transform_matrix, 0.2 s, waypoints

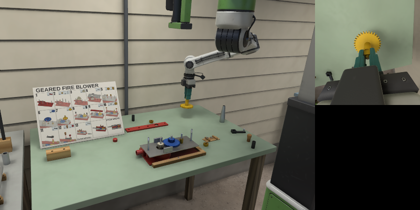R 791 -128 143, 0 0 -100, 99 -15 0, 14. Base. Camera -444 726 609, 84 -43 -33, -45 -89 4
matrix: 0.152 0.988 -0.001 0.791 0.988 -0.152 0.001 -0.128 0.001 -0.001 -1.000 0.143; gripper: 0.014
base: 0.000 0.000 0.000

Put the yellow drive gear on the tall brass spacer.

matrix: 0.152 0.988 0.000 0.791 0.988 -0.152 0.001 -0.128 0.001 0.000 -1.000 0.143; gripper: 0.007
base: -0.012 0.004 0.000
